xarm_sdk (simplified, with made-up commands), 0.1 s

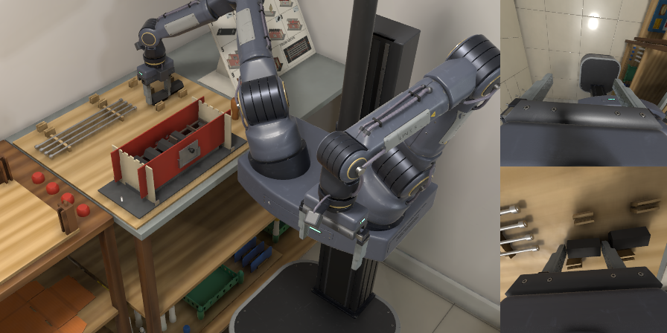R -1 -675 32, 0 0 -100, -99 11 0, 64. L 385 221 276, 0 0 -100, 0 -100 0, 110. Base. Camera 1134 625 1178, -59 -48 -64, -64 77 2
right.set_servo_cartesian([-0.8, -674.7, 32.0, 179.9, 0.1, -96.1])
right.set_gripper_position(494)
left.set_servo_cartesian([385.3, 221.1, 276.1, -180.0, 0.1, 0.0])
left.set_gripper_position(850)
base.move(0.0, 0.0, 0.0)

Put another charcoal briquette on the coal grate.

right.set_servo_cartesian([-1.2, -674.6, 32.2, 180.2, 0.2, -96.2])
right.set_gripper_position(185)
left.set_servo_cartesian([385.4, 221.2, 276.1, -179.9, 0.1, 0.0])
